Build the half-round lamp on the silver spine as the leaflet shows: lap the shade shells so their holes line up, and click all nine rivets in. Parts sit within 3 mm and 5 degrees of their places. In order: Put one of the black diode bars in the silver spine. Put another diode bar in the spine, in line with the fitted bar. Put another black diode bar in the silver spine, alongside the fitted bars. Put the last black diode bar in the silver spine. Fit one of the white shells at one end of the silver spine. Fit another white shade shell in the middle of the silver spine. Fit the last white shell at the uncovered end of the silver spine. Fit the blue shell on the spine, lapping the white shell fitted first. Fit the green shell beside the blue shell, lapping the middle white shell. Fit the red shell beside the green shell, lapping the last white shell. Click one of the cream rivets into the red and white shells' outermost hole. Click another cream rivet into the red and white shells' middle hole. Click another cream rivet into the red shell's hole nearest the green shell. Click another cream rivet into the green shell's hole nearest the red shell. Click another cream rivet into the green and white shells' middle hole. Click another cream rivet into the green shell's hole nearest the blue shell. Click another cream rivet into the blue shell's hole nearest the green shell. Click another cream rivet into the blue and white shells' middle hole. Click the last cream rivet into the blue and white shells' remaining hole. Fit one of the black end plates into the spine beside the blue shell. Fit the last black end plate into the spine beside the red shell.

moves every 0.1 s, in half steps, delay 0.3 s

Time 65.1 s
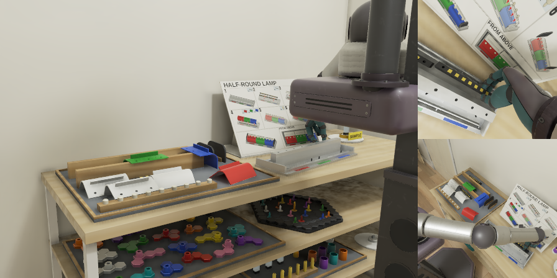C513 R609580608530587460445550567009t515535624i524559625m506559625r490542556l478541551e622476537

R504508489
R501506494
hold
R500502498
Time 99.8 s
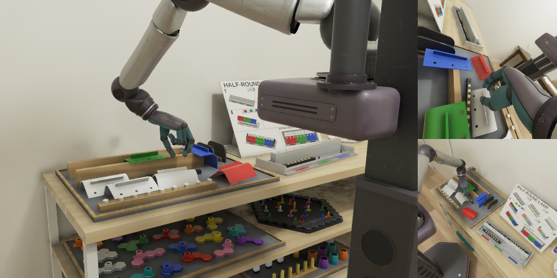C513 R474569516517599499598483497020t515529625i523564626m506564625r490540566l479539559e483463470

B500564500
B500563500
B500561500
B500558500
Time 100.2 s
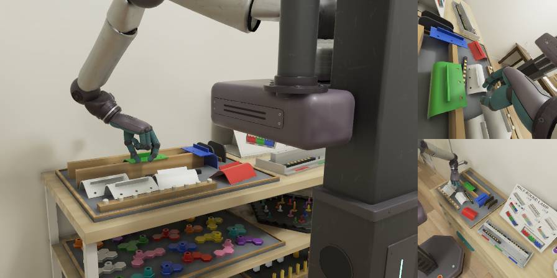C513 R453569503517599499598483497020t515529625i523564626m506564625r490540566l479539559e465463459

B500554500
B500548500
B500541500
B500534500
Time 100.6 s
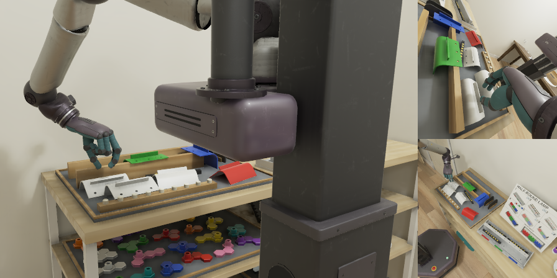C513 R430569488517599499598483497020t515529625i523564626m506564625r490540566l479539559e442463444

B500526500
B500518500
B500509500
hold
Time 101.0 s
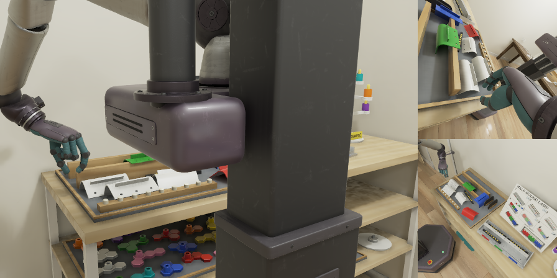C513 R413569477517599499598483497020t515529625i523564626m506564625r490540566l479539559e424463432

hold
R522498513500508502500 B500500500
R543498527501518504500
R575498548503530506500
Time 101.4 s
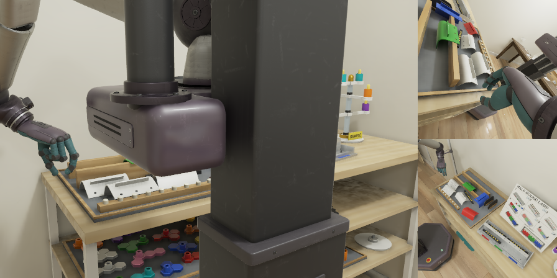C513 R410569476517599499598483497020t515529625i523564626m506564625r490540566l479539559e422463431

R597498561503538508500
R613498572503544508500
R618498576502546510500
R623498579502548510500
